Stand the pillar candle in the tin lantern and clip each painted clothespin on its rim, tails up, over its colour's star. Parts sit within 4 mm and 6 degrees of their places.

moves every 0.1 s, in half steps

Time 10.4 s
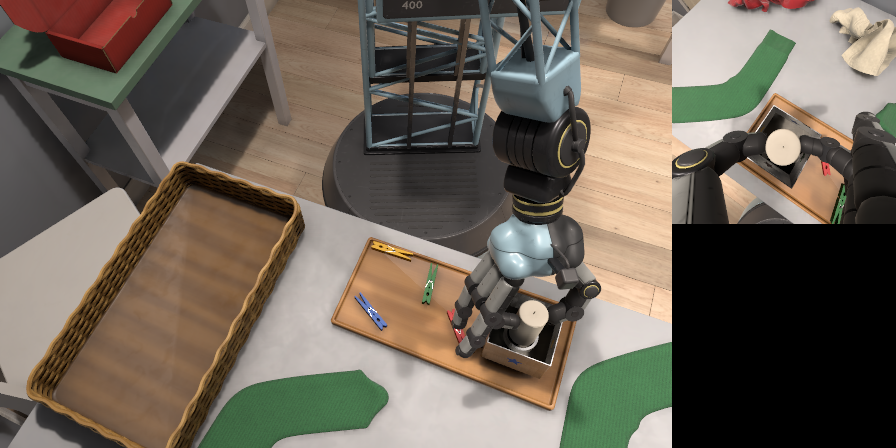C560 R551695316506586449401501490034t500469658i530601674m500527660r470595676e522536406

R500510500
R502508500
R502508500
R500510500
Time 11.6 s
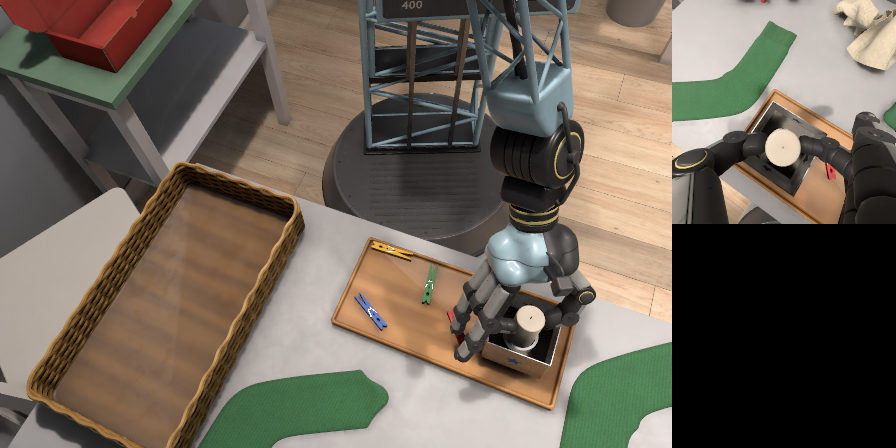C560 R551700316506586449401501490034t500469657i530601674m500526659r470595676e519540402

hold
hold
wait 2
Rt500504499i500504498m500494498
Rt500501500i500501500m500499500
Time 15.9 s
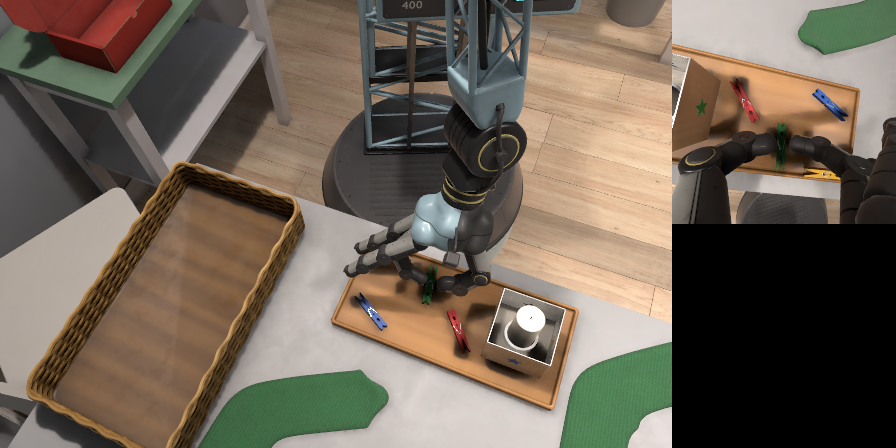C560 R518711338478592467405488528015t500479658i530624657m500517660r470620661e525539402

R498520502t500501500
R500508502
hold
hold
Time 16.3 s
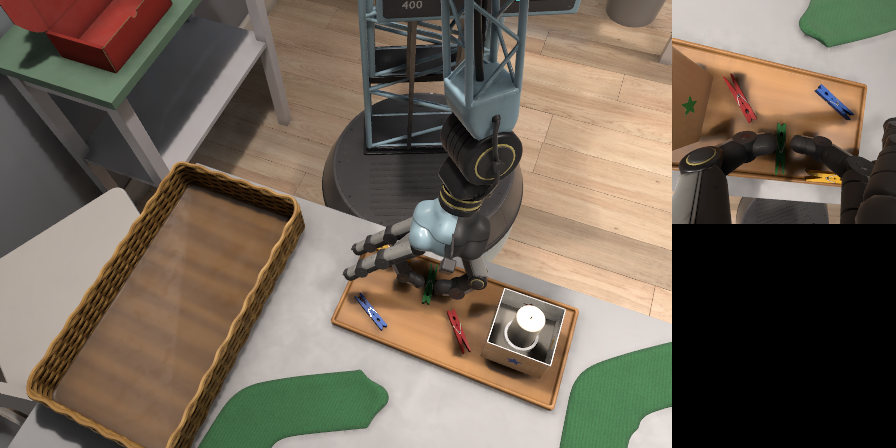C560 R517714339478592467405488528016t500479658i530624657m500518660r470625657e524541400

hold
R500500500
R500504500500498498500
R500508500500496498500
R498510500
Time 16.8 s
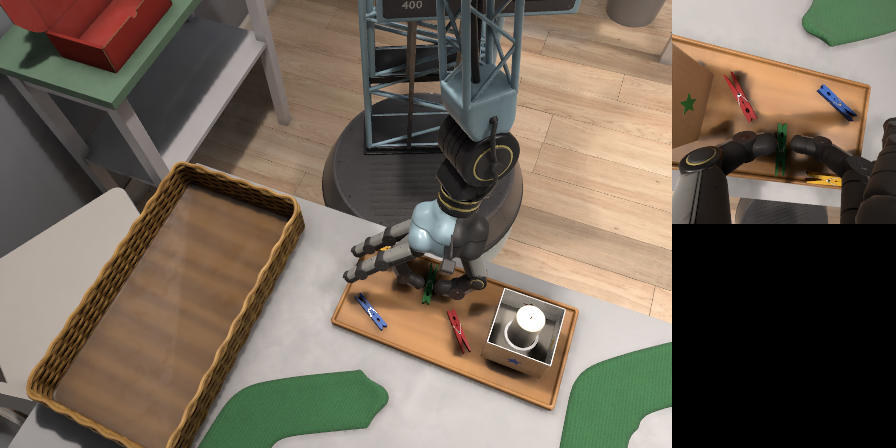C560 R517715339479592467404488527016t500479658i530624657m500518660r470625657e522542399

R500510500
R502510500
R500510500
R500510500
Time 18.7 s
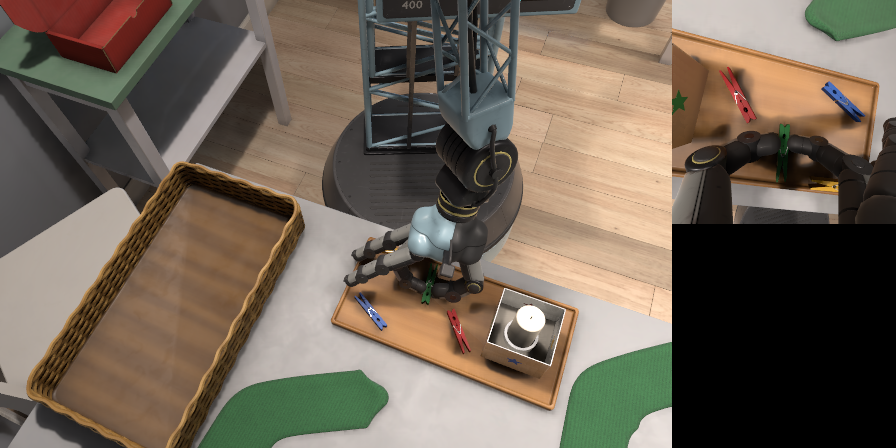C560 R517718339479592467404488527008t500483658i530624657m500514660r470625657e520545397

Rt500501498i500494505m500496497r500495505
Rt500502498i500493506r500493506
Rt500503499i500492506m500496499r500493506
Rt500503499i500492506r500493505
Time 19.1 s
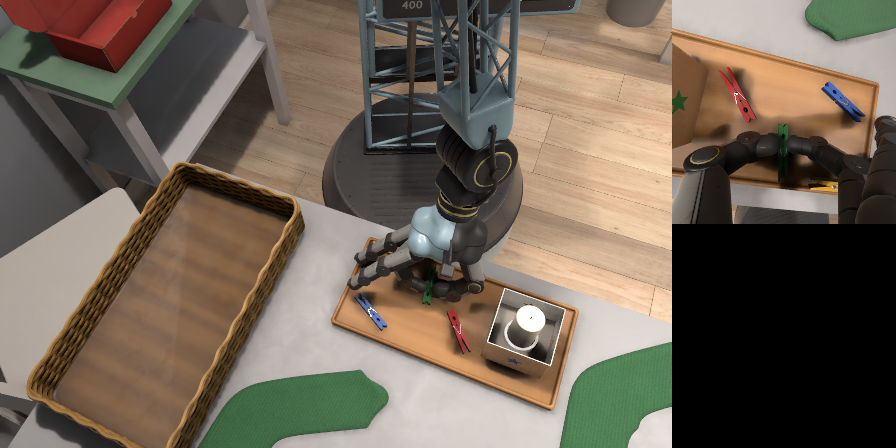C560 R517718339479592467404488527006t500484657i530617663m500513659r470619662e520545397

R500498500i500492506m500495499r500492506
R498492498t500504498i500492505m500494498r500492506
R496486496500500502500i500492505m500494497r500492506
R490478494502502506500t500505498i500492505r500492505
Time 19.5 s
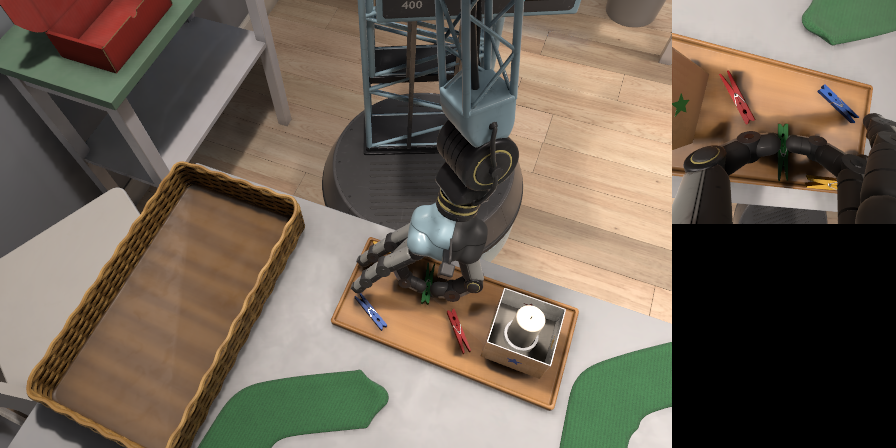C560 R517716338478592467405487527006t500484658i530607670m500513660r470610669e522544398

R484478493505502512500t500504499i500492505m500496498
R477486489505502516500t500504498i500492504r500496502
R473498487505502516500i500495502r500496502
R475512489505502514500t500503498i500499500m500496498
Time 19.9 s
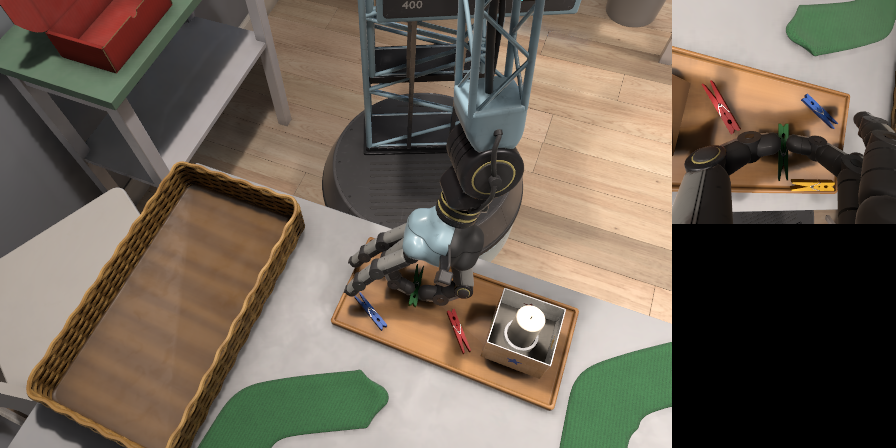C560 R511714336468590471407476528005t500484658i530598674m500513660r470604672e531543398

R486518491502502510500t500502499i500505498m500497499r500499500
R492518496500502506500i500507496r500503498
R496510498i500507496r500505497
R500504500i500505497
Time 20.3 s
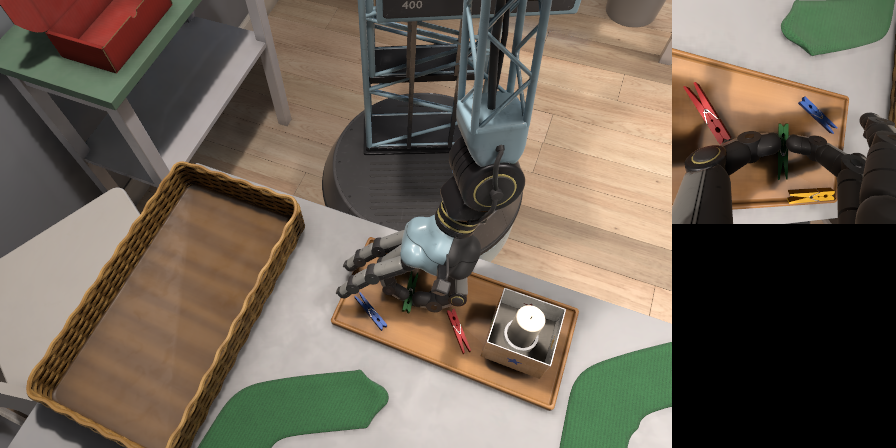C560 R510717335464589472408472529005t500484658i530606671m500513660r470606670e533546394

hold
Ri500503498r500502499
hold
Rt500501499i500501500m500498499
Rt500501500i500499501m500499500r500499501
Rt500499500m500501500
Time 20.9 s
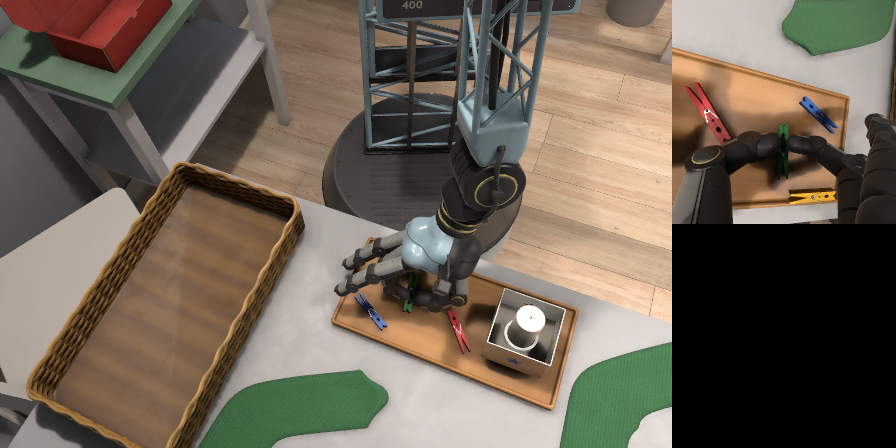C560 R510717335464589472408472528005t500484658i530609669m500513660r470609669e533547394

hold
Rt500498500m500502500
Rt500496500i500507495m500504500r500506495
Ri500512492m500504500r500511492
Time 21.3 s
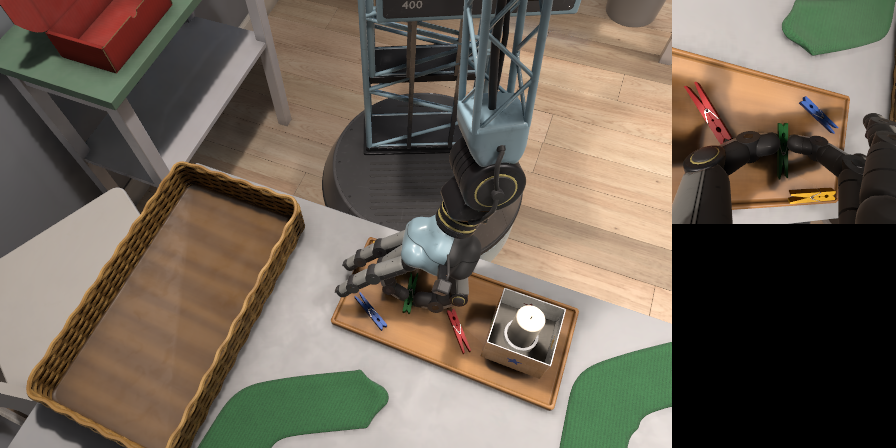C560 R510717335464589472408472528008t500483658i530608670m500514660r470608670e533547394

Ri500513490r500513490
Ri500509492r500511492
Ri500504496
R500498502i500503497r500504497
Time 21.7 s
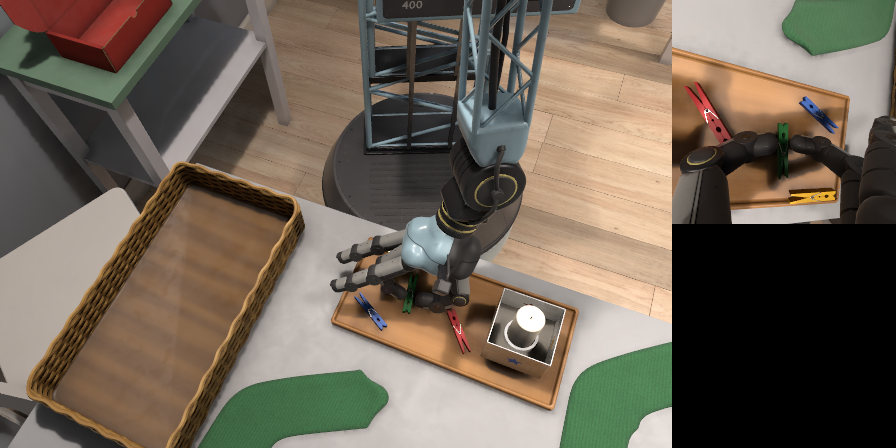C560 R510717335464589472408472528014t500480658i530618663m500517660r470623659e533547394

R500490504498500500500i500506494
R500486508494498498500r500501499
R503486516492498496500i500507494
R503488522488498495500
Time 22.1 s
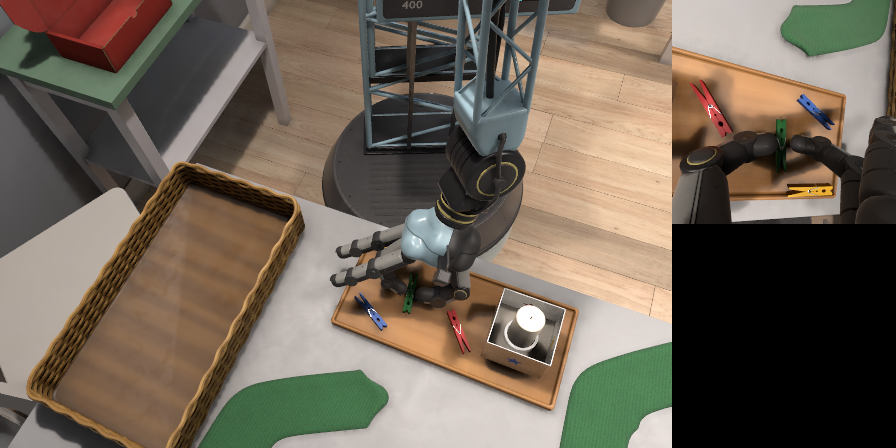C560 R510715336465589469408474528014t500480658i530618662m500518660r470624658e531544397

R505492524486498495500i500503497r500502498
R505496526484498493500i500504496
R507496526482498491500
R507498528482496491500
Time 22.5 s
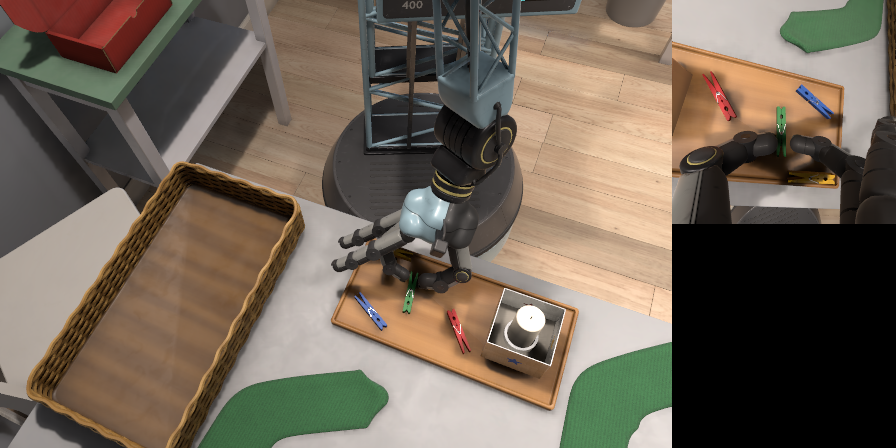C560 R512714342471586457406483530014t500480658i530620661m500518660r470623659e520542399

R507500526484496493500
R507500520486498493500
R505500512490498494500
R500502508
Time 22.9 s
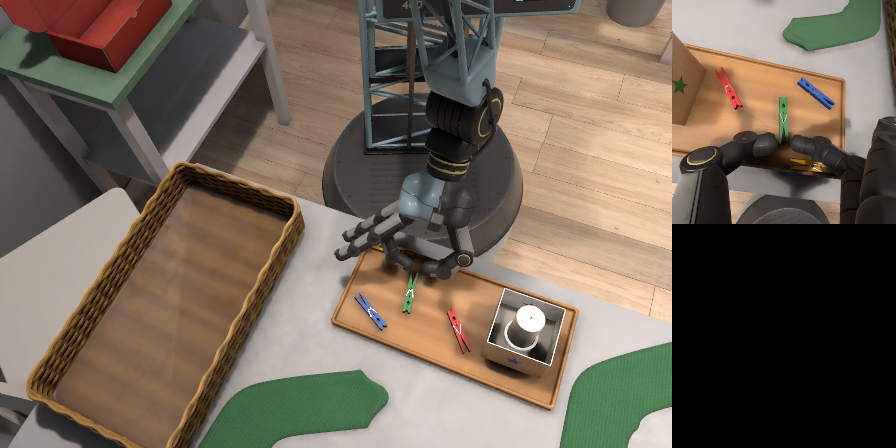C560 R513713347476582448405490529014t500480658i530621660m500518660r470623659e510544400

R500502502498500498500i500505496
hold
hold
Ri500501499
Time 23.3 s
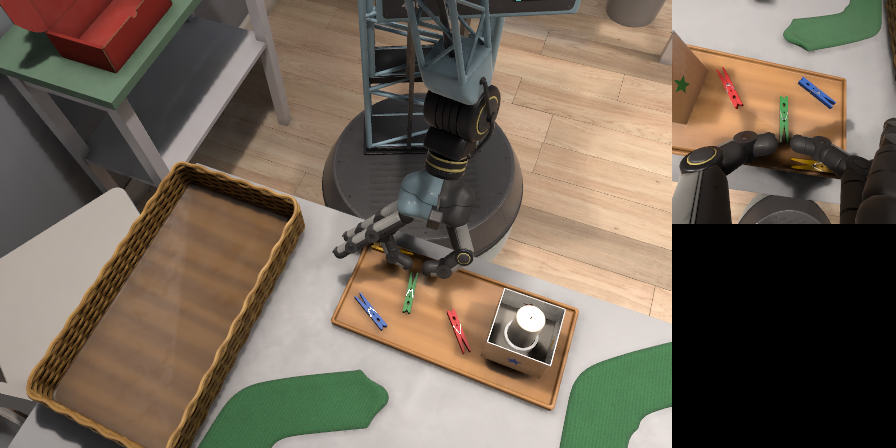C560 R513714347476582447405491529014t500480658i530625657m500518660r470623659e509544400

R498500502500498500500
R496504502500494500500
R494508502500492500500
R494510500500494500500
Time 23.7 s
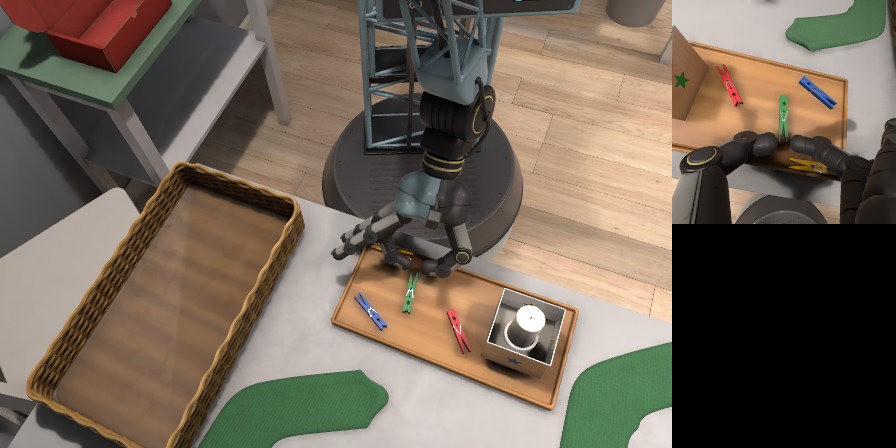C560 R513715347478582447404491526014t500480658i530625656m500518660r470623659e507545399

R496510500
R500510500
R500512500
R500512500
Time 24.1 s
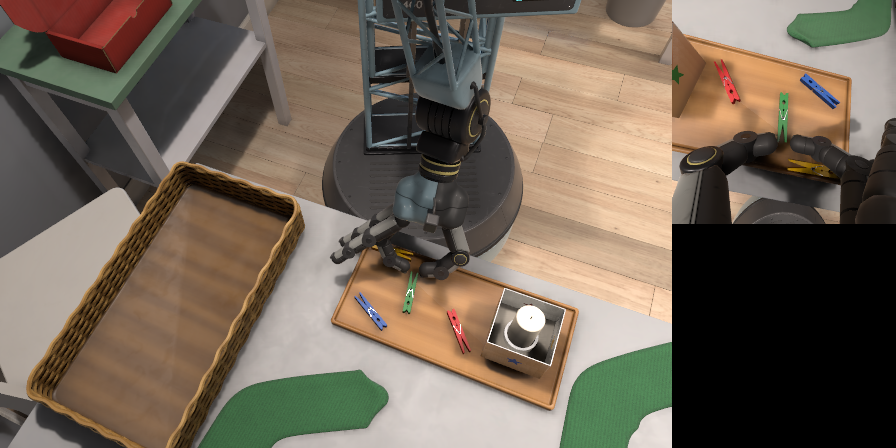C560 R512717347479582446404491525014t500480658i530625656m500518660r470623659e505548397

R500510500
R500508500
R500508500
R500500500
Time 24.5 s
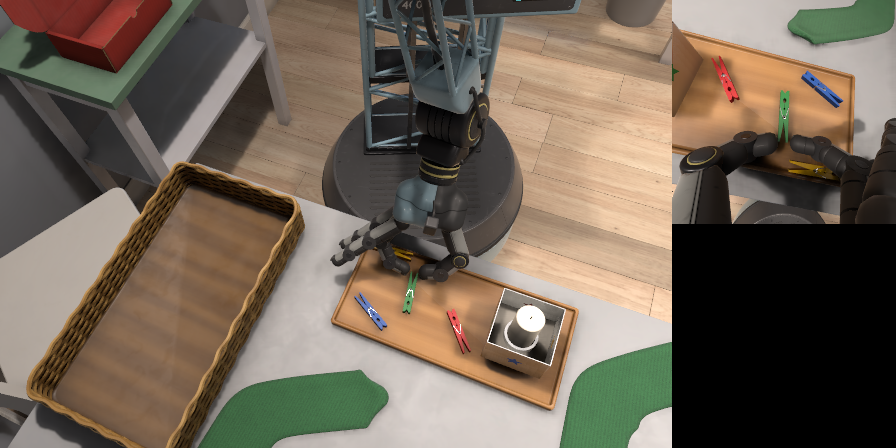C560 R512719347479582446404491525014t500480657i530625656m500518660r470623659e505549396

hold
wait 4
Rm500499499r500502498
Rt500504500m500496500
Rt500505500m500495500
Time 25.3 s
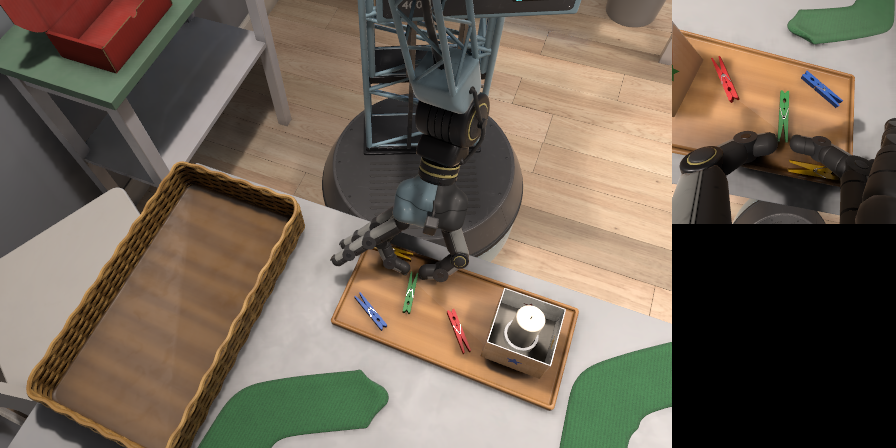C560 R512719347479582446404491525013t500480658i530625656m500517660r470622659e505549396

Rm500495500
Rt500504500m500495500
Rt500500499i500499501m500498498r500502498
Rt500501498i500495504m500495497r500499500
Ri500493506r500497503
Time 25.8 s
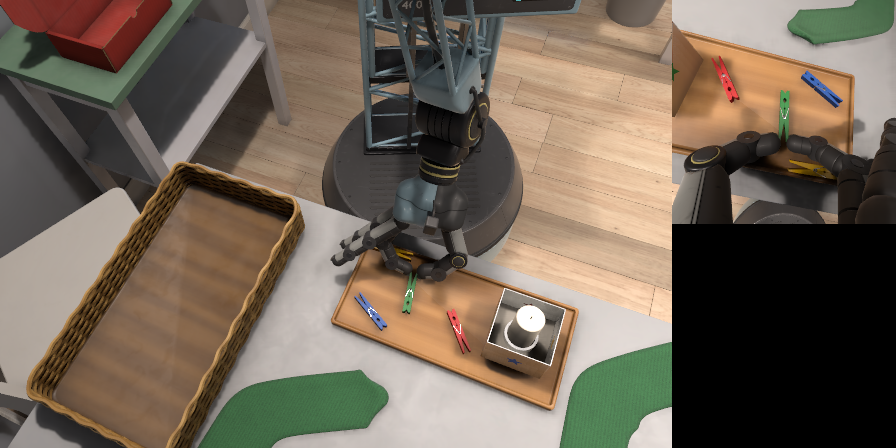C560 R512719347479582446404491525007t500483658i530624658m500513660r470621661e505549396

Rt500503499i500493506m500495498r500496503
R500498500t500503499i500492506r500497502
R500494500i500492506
R500488500i500493505r500494504
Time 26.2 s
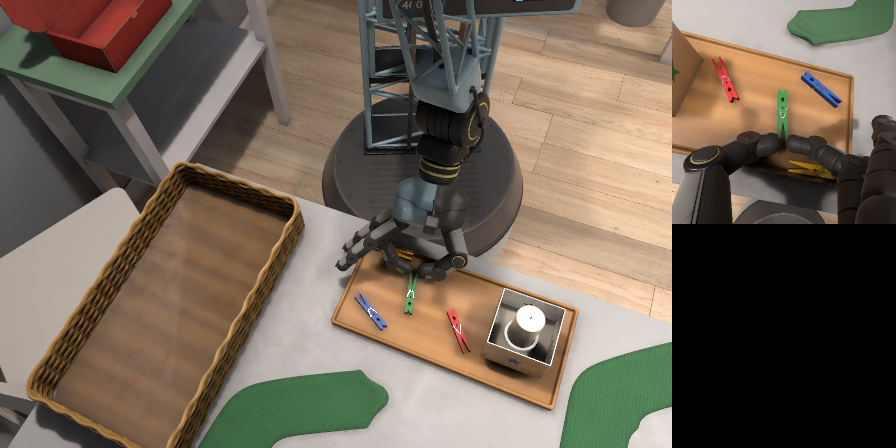C560 R512718347479582446404491525006t500483658i530614665m500512660r470616664e505548397

R500482500i500493505m500497499r500493505
R500478500t500502499i500496502
R500476500i500498501
R500480500r500499500
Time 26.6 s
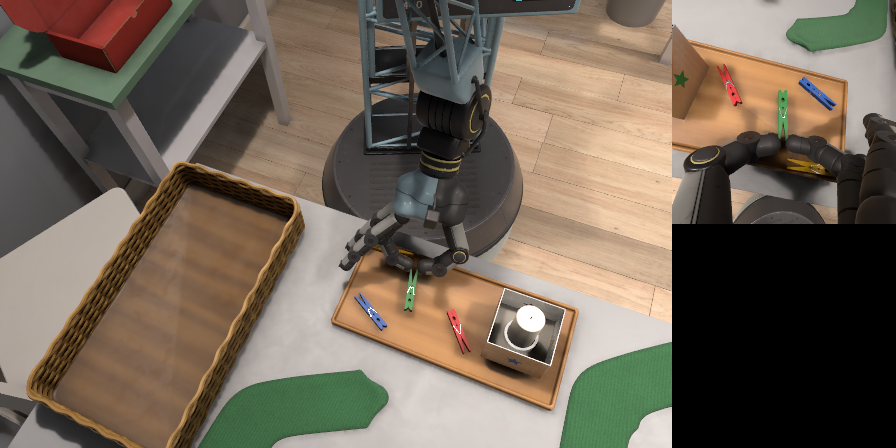C560 R512714347479582446404491525006t500484658i530608670m500512660r470609669e507544400

hold
hold
hold
hold
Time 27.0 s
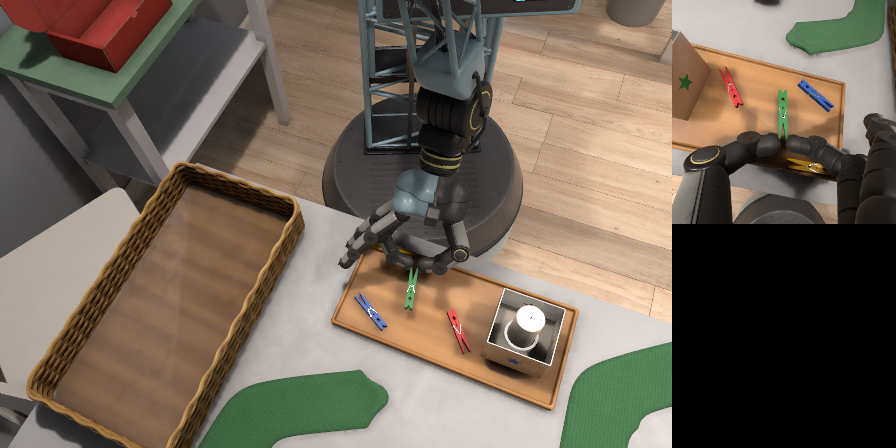C560 R512712347479582446404491525006t500484658i530608669m500512660r470609669e507543402

R500486500498502500500
R502470498498508496500
R510450494491522486500
R516438489485538477500i500501499
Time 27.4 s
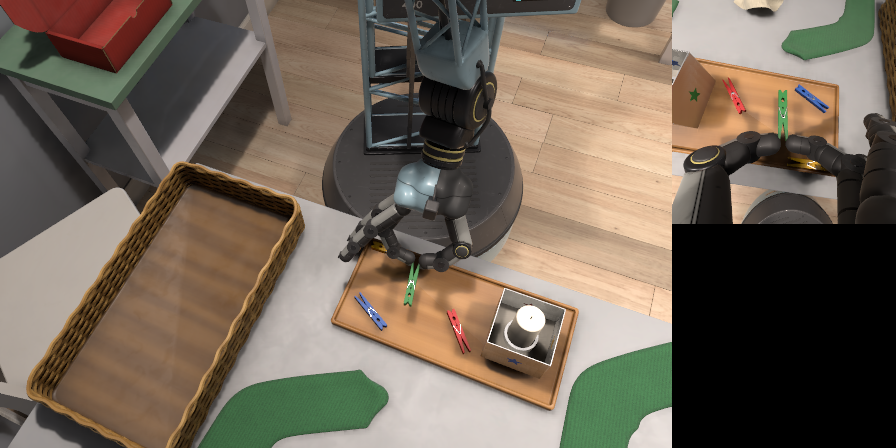C560 R513706346478581445406497533005t500484658i530608669m500512660r470609669e509538407

R519440485480548469500i500499500m500496498r500499501
R521450485476552463500t500503499i500497502r500497502
R519460483476554461500i500494504m500495497r500494504
R519468483476554461500t500504498i500493504m500494497r500492504
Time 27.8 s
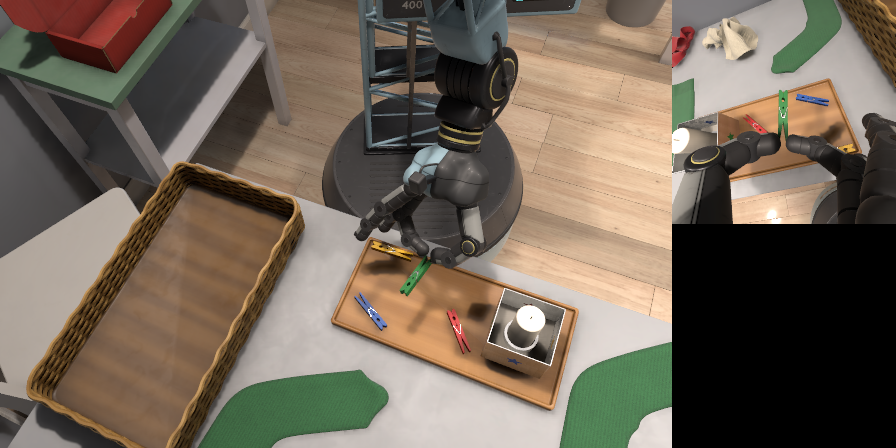C560 R517695343477577441429528564005t500484658i530606671m500512660r470606670e507533415

R521470483476552463500i500492504r500492504e476500507
R521474483476550461500i500494503r500493503e474504503
R521476483476550459500t500505498i500494503m500493497r500495503e476506501
R521478483476550459500r500496502
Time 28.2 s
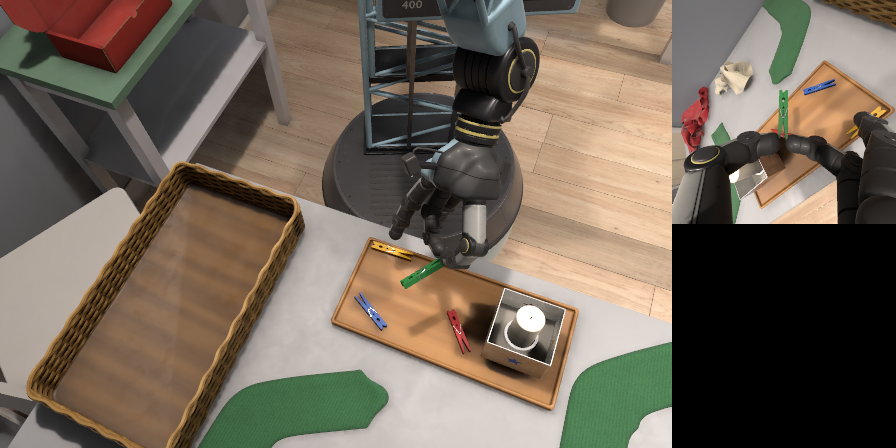C560 R522688339475573437470556577005t500484658i530598675m500512660r470598675e503533416

R521480485474548459500
R521482485474546459500
R521484483474546457500
R521484483474546455500
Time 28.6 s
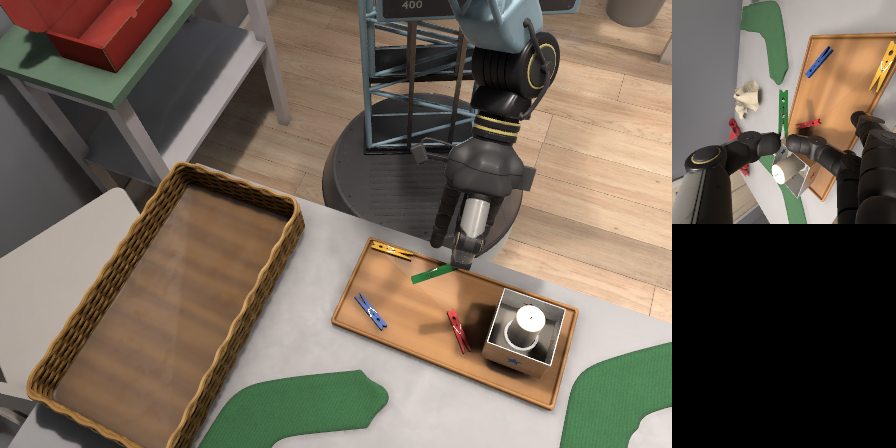C560 R526685336474569433512571569005t500484658i530596676m500512661r470595676e498536414

R521486483474546455500
R521488485476544455500e465530480
R521488485474544455500e461534478
R519488483474544453500
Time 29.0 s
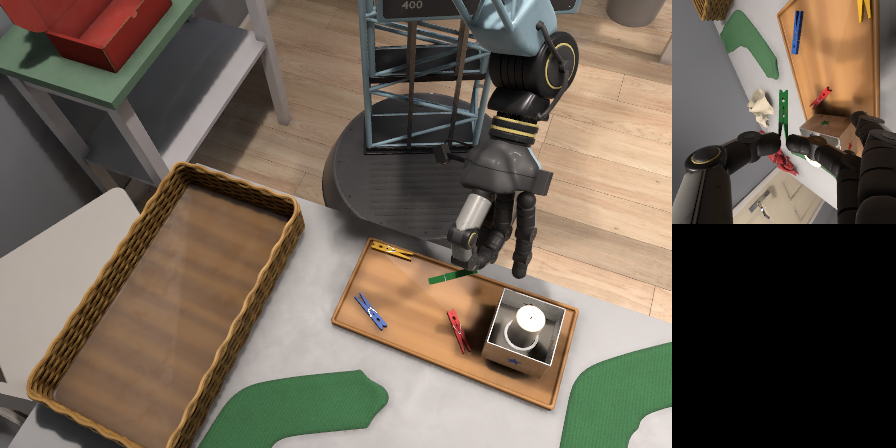C560 R531682332473565429558570542005t500484658i530596676m500512661r470595676e491542410

R521492483474542453500
R521492483474540453500
R519494483472540451500e462550468
R519496485472540451500e460556464
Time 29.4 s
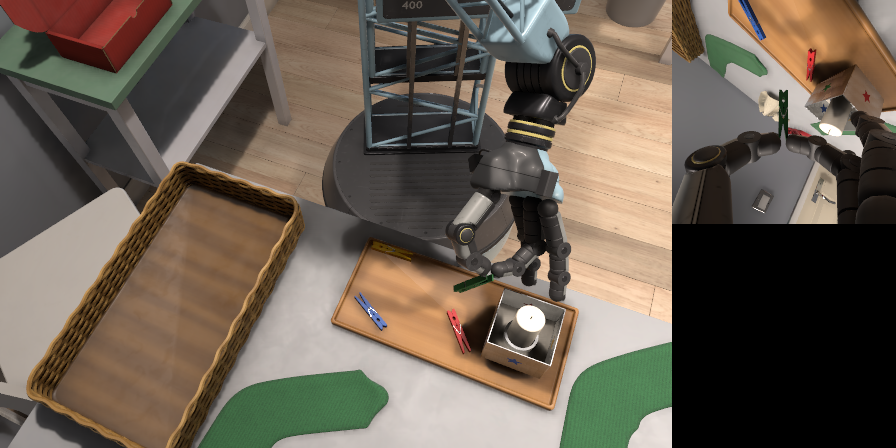C560 R536679328472560425590544501005t500484658i530595676m500512661r470595676e483551404

R521500485474538451500e464560462
R521502485474534453500
R517508487478530459500
R514512489482524467500
